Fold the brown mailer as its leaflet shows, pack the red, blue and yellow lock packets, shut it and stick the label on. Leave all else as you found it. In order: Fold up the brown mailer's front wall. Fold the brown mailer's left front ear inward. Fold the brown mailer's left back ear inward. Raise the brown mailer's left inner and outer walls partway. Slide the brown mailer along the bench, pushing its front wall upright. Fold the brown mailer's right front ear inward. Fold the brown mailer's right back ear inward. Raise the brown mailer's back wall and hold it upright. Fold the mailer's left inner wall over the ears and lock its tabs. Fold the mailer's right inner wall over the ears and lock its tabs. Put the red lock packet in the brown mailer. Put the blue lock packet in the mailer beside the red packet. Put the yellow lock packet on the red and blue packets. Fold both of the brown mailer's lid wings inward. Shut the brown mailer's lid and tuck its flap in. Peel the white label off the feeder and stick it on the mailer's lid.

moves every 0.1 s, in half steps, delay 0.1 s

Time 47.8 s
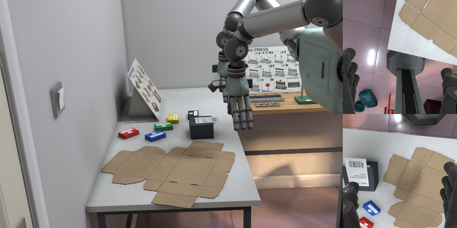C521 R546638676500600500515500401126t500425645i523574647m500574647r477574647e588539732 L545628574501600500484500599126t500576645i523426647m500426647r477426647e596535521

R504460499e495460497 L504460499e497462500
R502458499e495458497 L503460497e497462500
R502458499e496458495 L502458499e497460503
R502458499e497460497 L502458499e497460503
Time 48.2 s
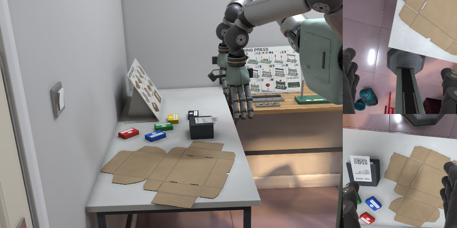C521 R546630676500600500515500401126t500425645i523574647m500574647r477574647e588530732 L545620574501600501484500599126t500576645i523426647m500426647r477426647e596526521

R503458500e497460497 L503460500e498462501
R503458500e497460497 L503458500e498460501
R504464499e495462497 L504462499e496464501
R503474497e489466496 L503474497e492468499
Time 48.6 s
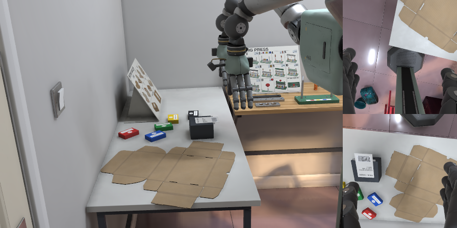C521 R546621676500600500515500401126t500425645i523574647m500574647r477574647e588521732 L545611575501600501484500599126t500576645i523426647m500426647r477426647e596518521

R502486499 L502488499
hold
hold
hold
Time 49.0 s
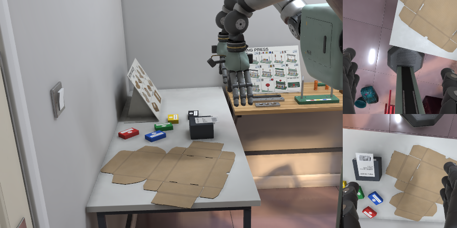C521 R546619676500600500515500401126t500425645i523574647m500574647r477574647e587517732 L545609574501600500484500599126t500576645i523426647m500426647r477426647e595513521

R504496499
hold
B504498499
B514493498
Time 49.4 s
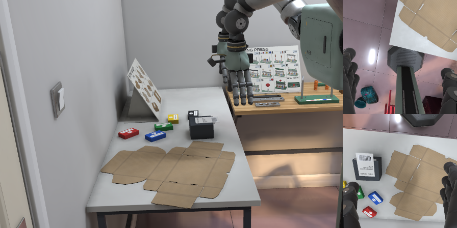C521 R547619676500600500515500401126t500425645i523574647m500574647r477574647e587517732 L545609575501600500484500599126t500576645i523426647m500426647r477426647e595513521

B526488496
B536483494
B543479492
B547477492
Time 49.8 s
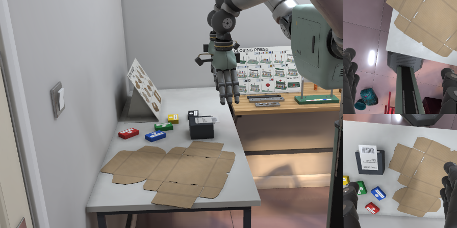C521 R535618680499600500514500401126t500425645i523574647m500574647r477574647e578516736 L532609579500600501486499599126t500576645i523426647m500426647r477426647e583514525

B546478492
B540481493
B531485495
B521490497
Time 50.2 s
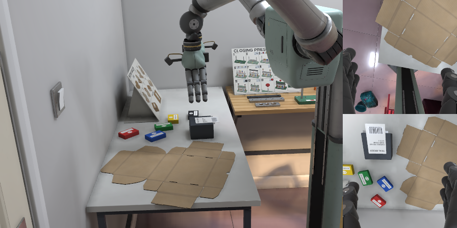C521 R514619690500600500512500401126t500425645i523574647m500574647r477574647e560517744 L509609589501600500488500599126t500576645i523426647m500426647r477426647e560513533

hold
hold
hold
hold
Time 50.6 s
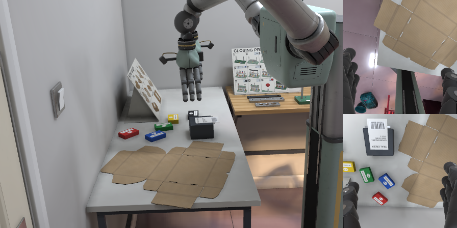C521 R512618691500600500511500401126t500425645i523574647m500574647r477574647e555516747 L507608590501600500488500599126t500576645i523426647m500426647r477426647e555513534

hold
hold
hold
hold
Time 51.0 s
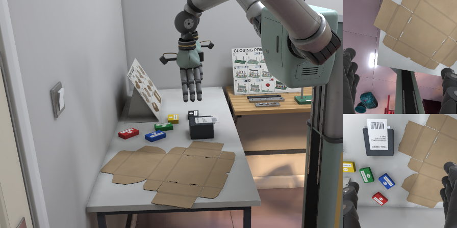C521 R512619691500600500511500401126t500425645i523574647m500574647r477574647e555517746 L506609590501600500488500599126t500576645i523426647m500426647r477426647e554513535

hold
hold
Lt500505497i500501499m500501499r500501499
Lt500510494i500506501m500506501r500506501
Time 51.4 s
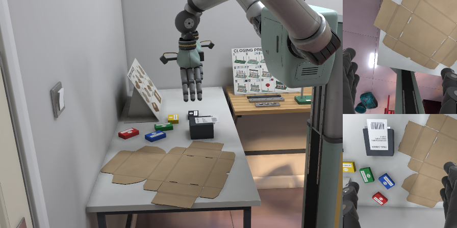C521 R512618691500600500511500401126t500425645i523574647m500574647r477574647e555517746 L506608590500600500488500599126t500576645i523426647m500426647r477426647e554513535

Lt500510495i500517505m500517505r500517505
Li500517504m500517504r500517504
Li500517504m500517504r500517504
Li500517502m500517502r500517502
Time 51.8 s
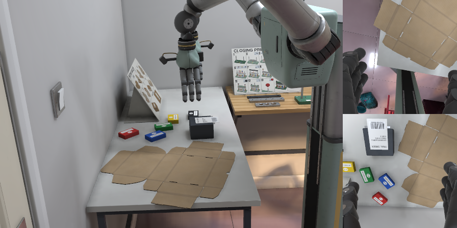C521 R512619691500600500511500401126t500425645i523574647m500574647r477574647e555517746 L506609590501600500488500599126t500586640i523442650m500442650r477442650e554513535

Li500517501m500517501r500517501
Li500517501m500517501r500517501
Li500517499m500517499r500517499
Li500517499m500517499r500517499
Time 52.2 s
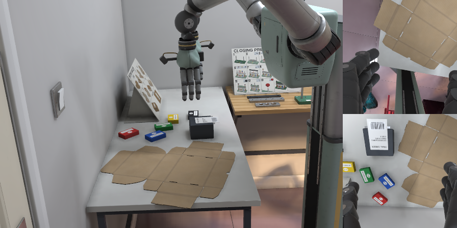C521 R512619691500600500511500401126t500425645i523574647m500574647r477574647e555517746 L506609590501600500488500599107t500586639i523461652m500461652r477461652e554513535

Li500516498m500516498r500516498
Li500516497m500516497r500516497
Lt500501499i500516496m500516496r500516496
Lt500502499i500516495m500516495r500516495
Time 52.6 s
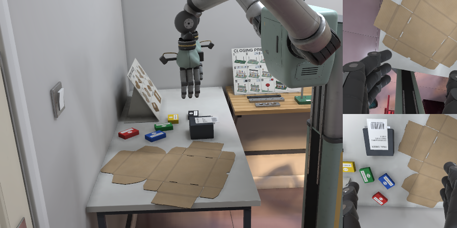C521 R512619691500600500511500401126t500425645i523574647m500574647r477574647e555517746 L506609590501600500488500599088t500587639i523481649m500481649r477481649e554513535

Li500515494m500515494r500515494
L504498499i500512494m500512494r500512494
Lt500499500i500509495m500509495r500509495
Li500506495m500506495r500506495
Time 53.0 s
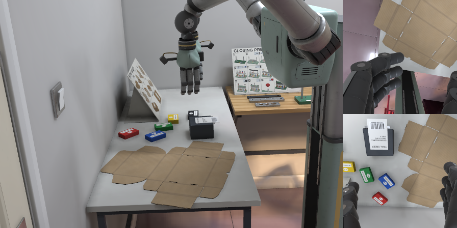C521 R512619691500600500511500401126t500425645i523574647m500574647r477574647e555517746 L506609590501600500488500599073t500589638i523498643m500498643r477498643e554513535

L503498497t500499501i500505496m500505496r500505496
Lt500501500i500503497m500503497r500503497
R501498502
R498496507498502501500 Lt500499500
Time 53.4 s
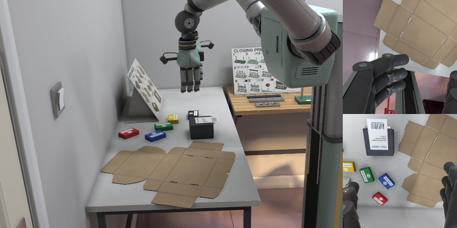C521 R512619691500600500511500401126t500425645i523574647m500574647r477574647e555517746 L506608590501600500488500599067t500588639i523503638m500503638r477503638e554513535

R489492518495508504500
R481490533494512505500e522512526 Lt500499500
R477490547490516506500e535516533 Lt500502500
R472488556487520509500e544528544
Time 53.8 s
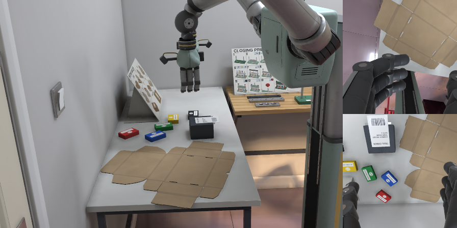C521 R509617697497600496505496400126t500425645i523574647m500574647r477574647e558518750 L506608590501600501488500599065t500587639i523504638m500504638r477504638e554513535

R472492565484522509500e548540551
R473500569483522507500e546552553
R476508569480522507500e549562553
R480520565478520506500e545574551
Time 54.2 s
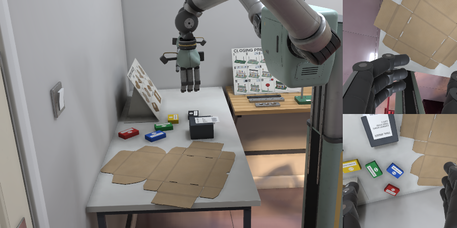C521 R502617711490598484489483402126t500425645i523574647m500574647r477574647e570527762 L506608590501600501488500599067t500589638i523504638m500504638r477504638e554513535

R484532554476518505500e537584545
R486542539477516504500e529588539
R487550522477510501500e515588529
R490556506477506501500e503594519
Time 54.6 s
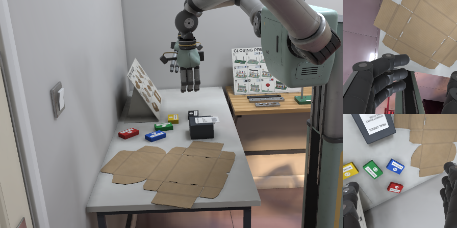C521 R498625722484593468478465409126t500425645i523574647m500574647r477574647e578546772 L506608591501600500488500599067t500589638i523504638m500504638r477504638e554513535

R491556492479502500500e495590512
R491552481482498500500e488582508
R493548474486496499500
R493540471489496499500
